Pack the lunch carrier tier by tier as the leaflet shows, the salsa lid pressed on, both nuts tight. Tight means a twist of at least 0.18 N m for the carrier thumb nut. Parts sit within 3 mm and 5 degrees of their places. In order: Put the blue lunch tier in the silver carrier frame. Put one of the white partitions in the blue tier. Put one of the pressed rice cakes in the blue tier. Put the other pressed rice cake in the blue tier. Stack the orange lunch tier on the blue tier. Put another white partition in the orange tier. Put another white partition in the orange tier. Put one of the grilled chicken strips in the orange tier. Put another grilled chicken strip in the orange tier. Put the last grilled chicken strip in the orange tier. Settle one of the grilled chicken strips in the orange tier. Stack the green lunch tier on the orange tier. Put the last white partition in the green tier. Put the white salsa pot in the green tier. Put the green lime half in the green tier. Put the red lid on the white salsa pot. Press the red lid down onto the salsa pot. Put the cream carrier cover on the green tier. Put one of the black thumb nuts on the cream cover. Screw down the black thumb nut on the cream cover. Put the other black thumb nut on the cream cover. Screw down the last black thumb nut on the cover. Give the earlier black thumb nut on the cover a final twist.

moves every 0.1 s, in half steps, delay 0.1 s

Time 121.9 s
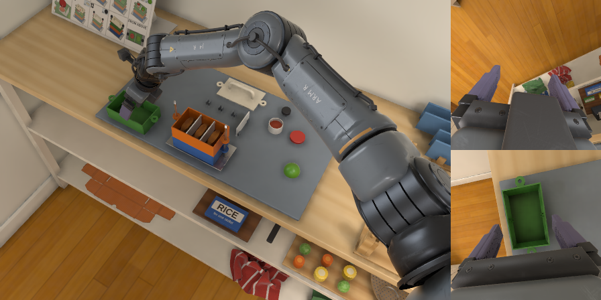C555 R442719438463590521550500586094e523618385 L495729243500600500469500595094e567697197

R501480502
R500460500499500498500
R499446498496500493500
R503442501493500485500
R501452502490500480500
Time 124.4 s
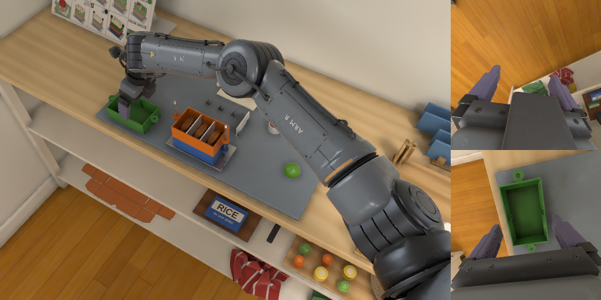C555 R442719438478597513550500586094e514626379 L495744243500600500469500595094e567712197

R500540500
R500544500
R500538500e488512493
R498520501e490500492
hold
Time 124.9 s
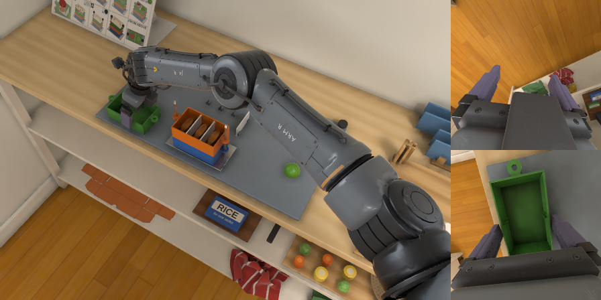C555 R442728438478597513550500586094e511631377 L495744243500600500469500595094e567712197

R500500500
R503500501500500500460
R503502501500500500460
R500500500500500500460
hold
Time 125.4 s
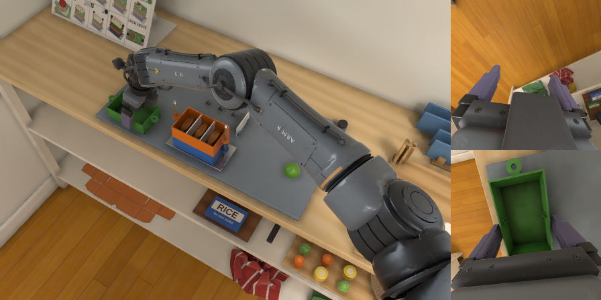C555 R442729438478597513550500586094e511630377 L495744243500600500469500595094e567712197

hold
R500500500500500500460
R500500500500500500490
R500500500500500500490
R500500500500500500490
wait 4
R500480500
R500454500
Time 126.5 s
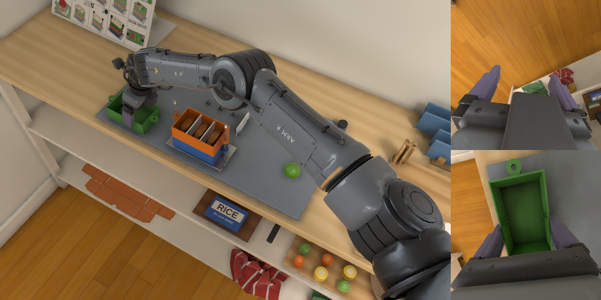C555 R442728438478597513550500586081e511630377 L495744243500600500469500595094e567712197

R498424501
R498400501
R500386500
R503386498
R517404489
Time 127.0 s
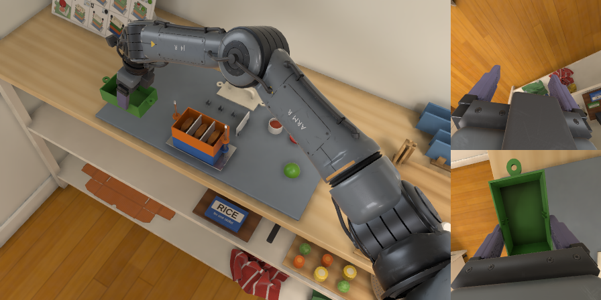C555 R442706438477597513550500586081e515616377 L495744243500600500468500595094e567712197

R533424481
R549446476
R562468470
R569482463
R585488455
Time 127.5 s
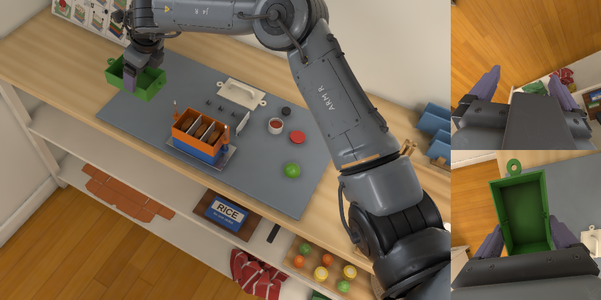C555 R453688432477596513550500586081e530598379 L495744243500600500469500595094e567712197

R601488447e600438497
R608488442
R605490445
R592500451
R576512459
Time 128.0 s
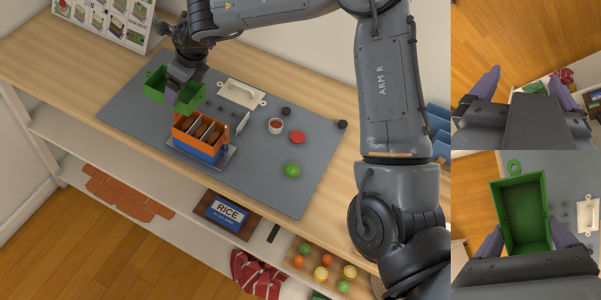C555 R479685418477596513550500586081e557583378 L495744243500600500469500595094e567711197

R549534473
R525554487
R508556495
R502542499
R501522502
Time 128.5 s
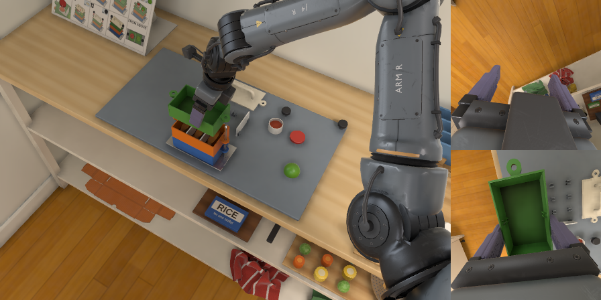C555 R492695411478597513550500586081e565584379 L495744243500600500469500595094e567712197

hold
hold
hold
hold
R500500500
R500504500
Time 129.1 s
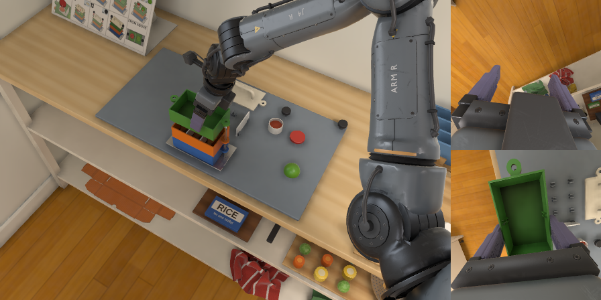C555 R492698411478597513550500586081e564585380 L495744243500600500469500595094e567711197

R500510500
R500510500
R500508500
R500508500
R500508500
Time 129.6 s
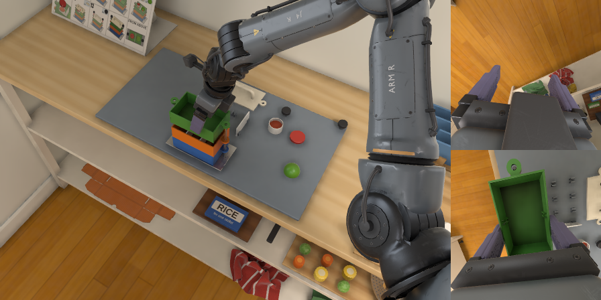C555 R492700411478597513550500586081e563586380 L495744243500600500469500595094e567711197

R500506500
R500504500
hold
hold
R498512501
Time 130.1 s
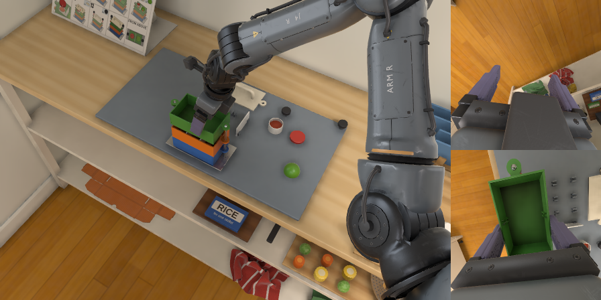C555 R492702411478597513550500586081e563587381 L495744243500600500469500595094e567711197

R500526500
R500518500
R500504500
hold
hold
R500502500500500500513
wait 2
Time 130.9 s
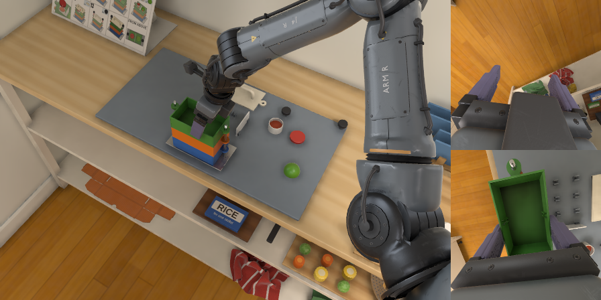C555 R492705411478597513550500586081e561589382 L495744243500600500469500595094e567711197

hold
R500500500
hold
R500488500
R500470500
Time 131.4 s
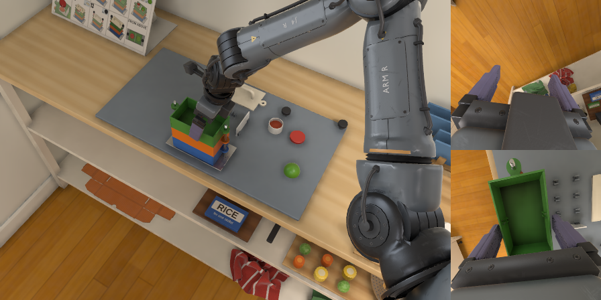C555 R492706411478597513550500586094e561589382 L495744243500600500469500595094e567711197

R501452502500498500500
R504438502501492497500
R513446509500478496500
R521474515497460495500
R534498523496440491460
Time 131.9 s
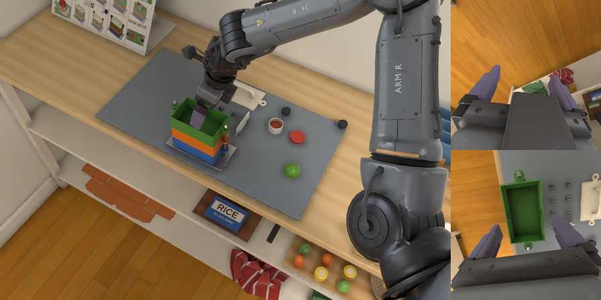C555 R493693412478597511543499590094e565582377 L495744243500600500469500595094e567711197

R543510530499424487460
R549516535500416486460
R553518538502412484500
R553516538505412485500
R551518539506412487460
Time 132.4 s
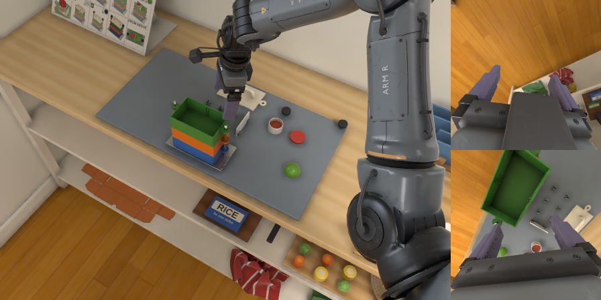C555 R505695421488599497472499596084e558580375 L495744243500600500469500595094e567711197

R548530538507418488460
R543548534509428492470
R530568524508448495500
R515580512505474497500
R505574504502492499500
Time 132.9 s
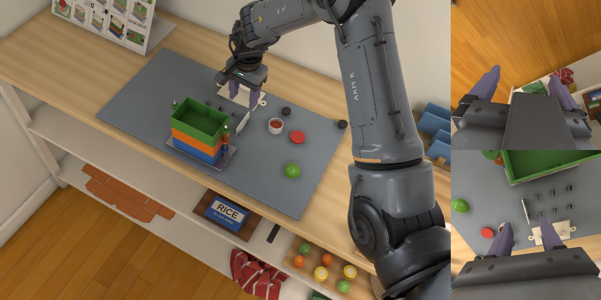C555 R517707430499600500416500554043e545584377 L495744243500600500469500595094e567711197

R500554500500498500500
R500532500
hold
hold
hold
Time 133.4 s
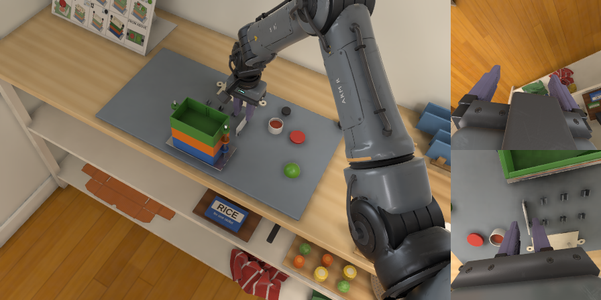C555 R518719430500600500414500551026e543593381 L495744243500600500469500595094e567711197

hold
R500520500
R501542502
R501546502
R501538502
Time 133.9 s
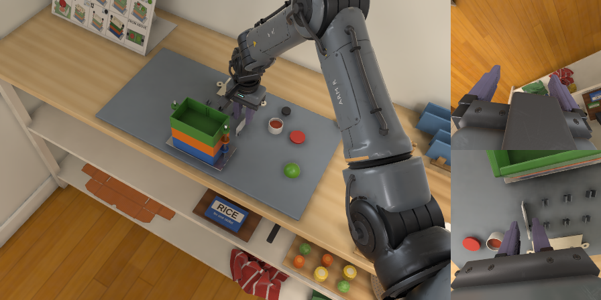C555 R518725431500600500414500551026e542596383 L495744243500600500469500595094e567712197

R500522500
R500508500
hold
R500500500500500500474
hold
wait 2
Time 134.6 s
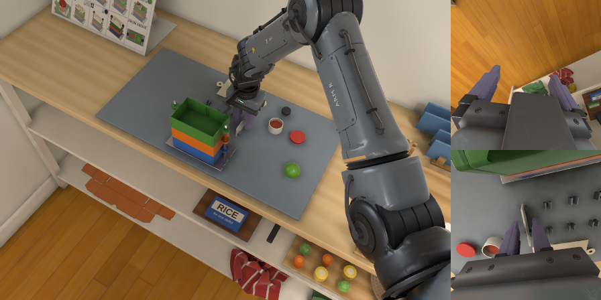C555 R518729431500600500414500551026e541600385 L495744243500600500469500595094e567711197

hold
hold
hold
hold
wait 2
R500480500
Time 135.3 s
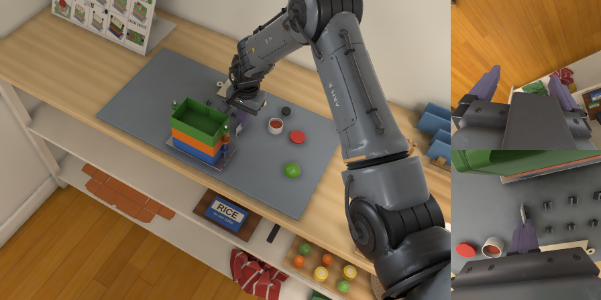C555 R518729431500600500414500551002e541600385 L495744243500600500469500595094e567711197

R500456500e513468487
R500430500e519450478
R500408500
R497396499
R490396495
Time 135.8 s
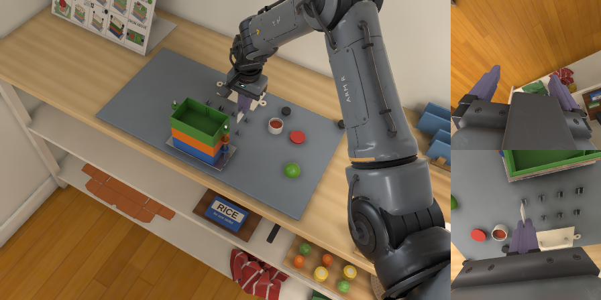C555 R518711431500600500414500551002e544589380 L495744243500600500469500595094e567712197

R472408482502500499500
R452426469503500498500
R430448457505498497500
R417466449506500494500
R415474450507500496500
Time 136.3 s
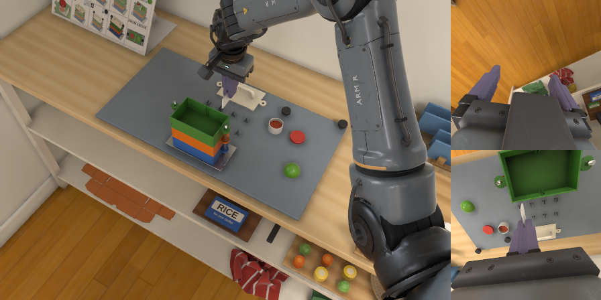C555 R505691423502600504414500551002e543575367 L495744243500600500469500595094e567712197

R424482456505500497500
R445498466
R462514477502500499500
R481526489
R493530497
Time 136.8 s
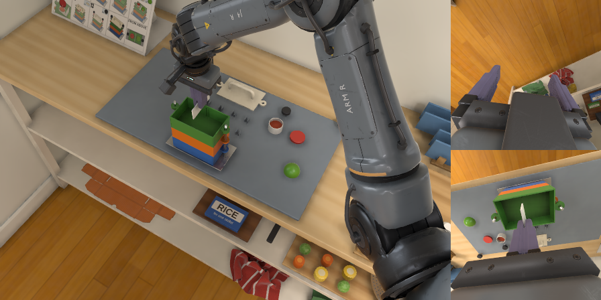C555 R489690413505600507414500551002e533574362 L495744243500600500469500595094e567712197

R499520498
R500506500
hold
hold
R500502500
R499508503
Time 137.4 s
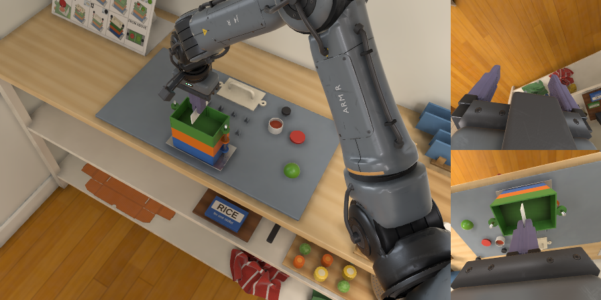C555 R488693413504600507414500551002e532576363 L495744243500600500469500595094e567712197

R499512503
R500512500
R499508498
R498506497
R498504497
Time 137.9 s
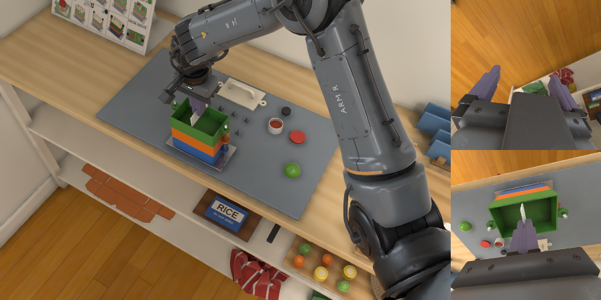C555 R488696413504600507414500551002e531578365 L495744243500600500469500595094e567712197

R499506498494500502500
R500508500491500504500
R503508501492500505500
R503510501493500504500
R501510502495500503500
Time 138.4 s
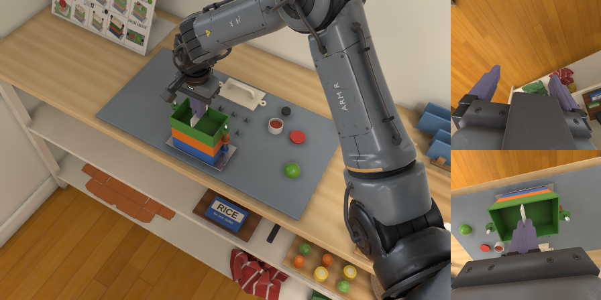C555 R488698413502600501414501551002e533579367 L495744243500600500469500595094e567712197

R500510504
R500510504
R501510502
R500512500
R500512500
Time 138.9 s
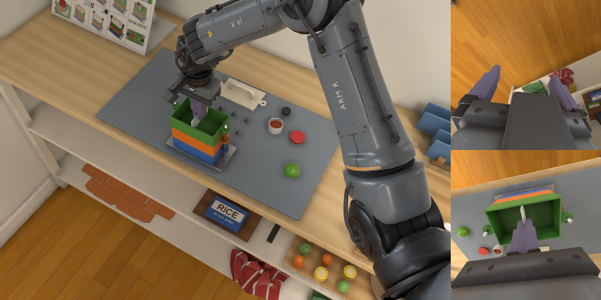C555 R488701414501600500414501551002e533581369 L495744243500600500469500595094e567712197

R500510500
R501510497
R501512497
R500512500
R498510501
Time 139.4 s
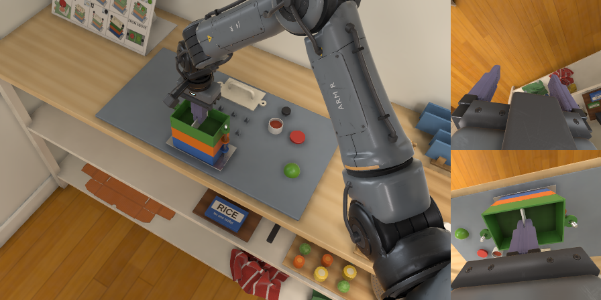C555 R489704413501600500414501551002e532583370 L495744243500600500469500595094e567712197

R500508500
R500506500
hold
hold
R500502500500500500512
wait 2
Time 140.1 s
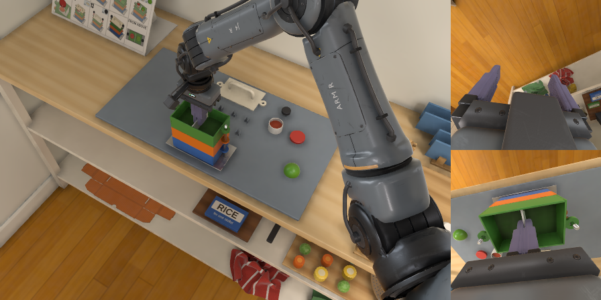C555 R488705413501600500414501551002e532584371 L495744243500600500469500595094e567712197

hold
hold
hold
hold
R500486500
R502468499500500500540
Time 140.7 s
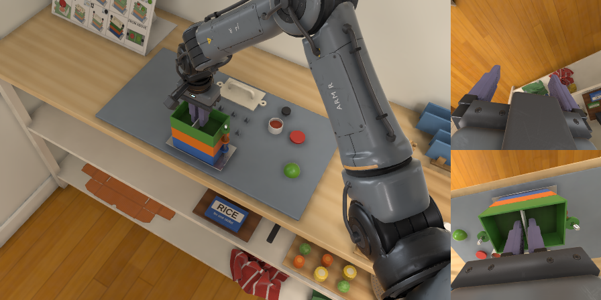C555 R489705413501600500414501551014e532584371 L495744243500600500469500595094e567712197

R508456502500502500540
R518452505500506500540
R535468513500516500540
R554492518500524500540
R576506522500532500531
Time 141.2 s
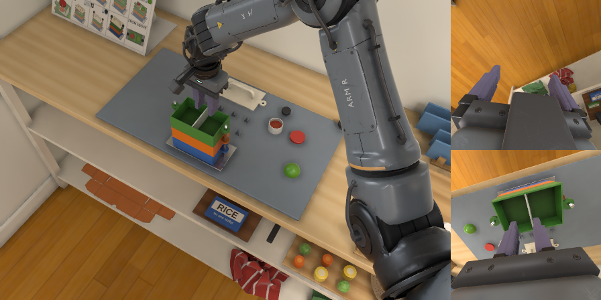C555 R494695415500600500419500558036e537578368 L495744243500600500469500595094e567712197

R595510529500540500500
R607514533500544500500
R610516534500544500500
R607516533500544500500
R603516531500544500500e557508515
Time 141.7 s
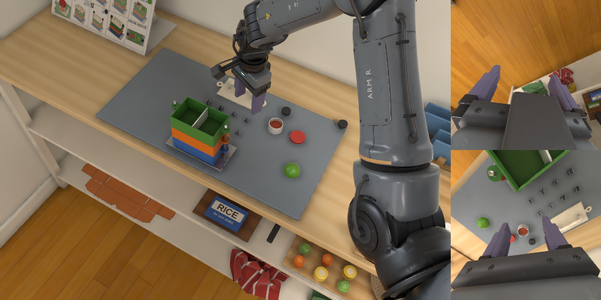C555 R522699424500600500447500585060e552577372 L495744243500600500469500595094e567712197

R589530528500538500500
R572550523502530499500
R546568513502520499500
R522578508
R507568503500502500500
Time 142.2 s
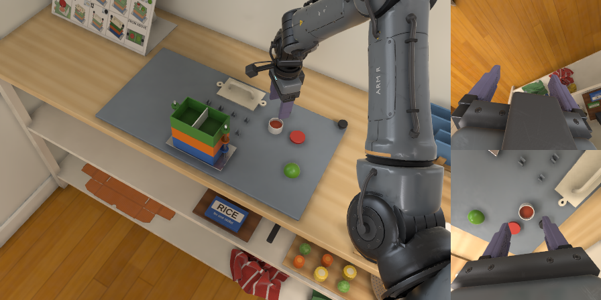C555 R542712430500600500474500596060e562584378 L495744243500600500469500595094e567712197

R500548500
R498526501
R498510501
hold
hold
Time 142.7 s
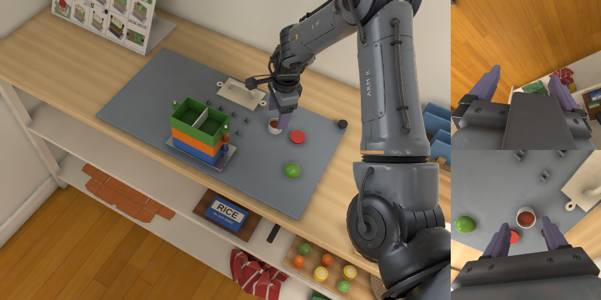C555 R542722430500600500474500597060e560591383 L495744243500600500469500595094e567712197

R500518500
R500540500
R500546500
R498538501
R498522501
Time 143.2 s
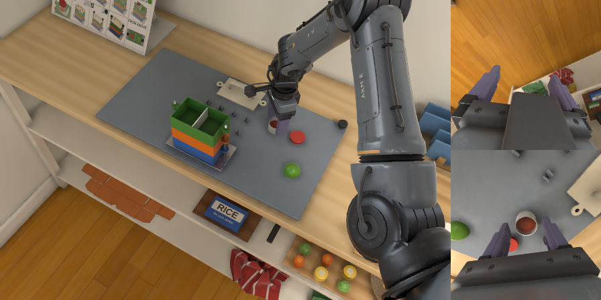C555 R542730430500600500474500597060e559596386 L495744243500600500469500595094e567712197

hold
hold
R500500500500500500477
hold
hold
hold
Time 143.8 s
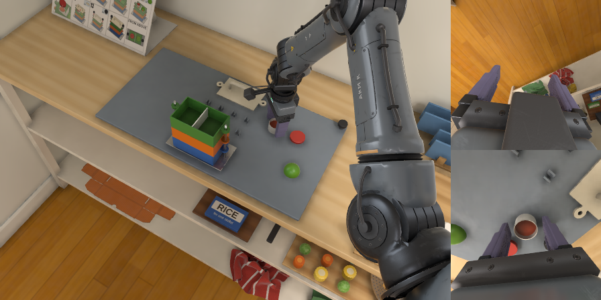C555 R542731430500600500474500597058e558598387 L495744243500600500469500595094e567712197

hold
hold
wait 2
R502480499
R502458499e515470486
R500432500e520454475
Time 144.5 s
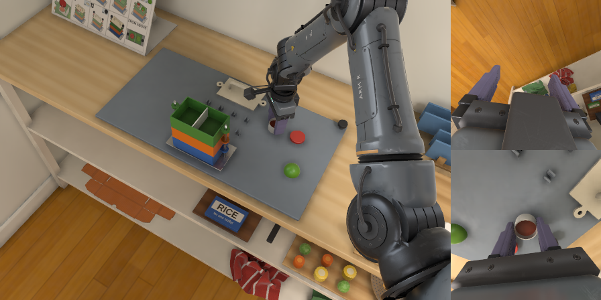C555 R542730430500600500474500597040e558597386 L495744243500600500469500595094e567712197

R497414499e516442466
R490406499500504500500e513438461
R481408496499508498500e508446461
R456424490499516498500
R431444485498526501500
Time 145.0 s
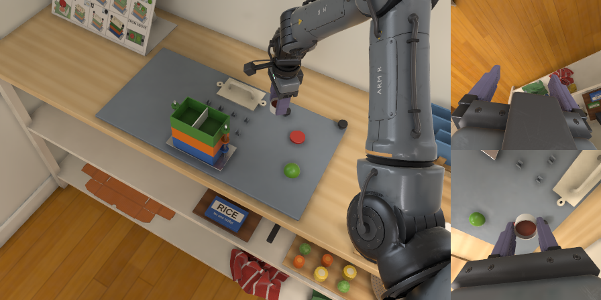C555 R540707430500600501477499597040e563582377 L495744243500600500469500595094e567712197

R412462481498534501500
R401474478500538500500
R395480477500540500500
R391480478500540500500
R391478478500540500500
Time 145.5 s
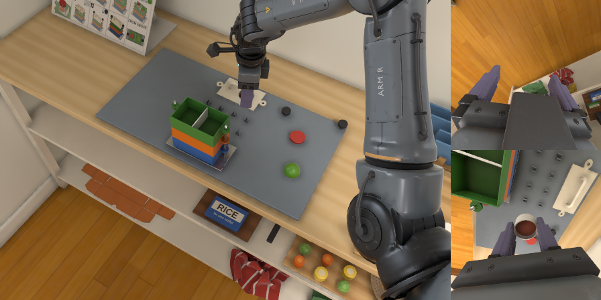C555 R515696424500600500510500600040e557580375 L495744243500600500469500595094e567712197

R393478478500540500500
R403482479500536500500
R419488481500530500500
R439502487501522502500
R460518493501516502500
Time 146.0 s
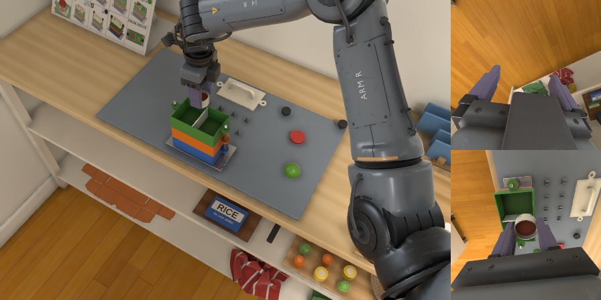C555 R487691418500600500544500590040e544585376 L495744243500600500469500595094e567712197

R481530496500508500500
R494530499
R500518500
R500506500
hold
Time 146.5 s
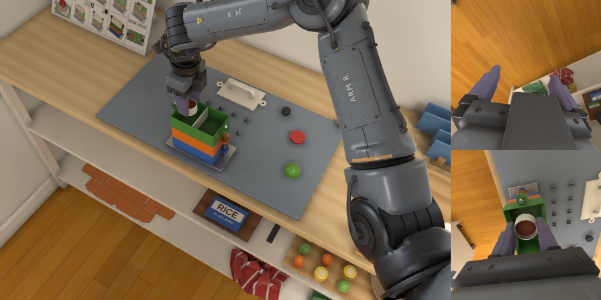C555 R482697417500600500550500586040e539590379 L495744243500600500469500595094e567712197

hold
R500514500
R500528500
R500536500
R501540502
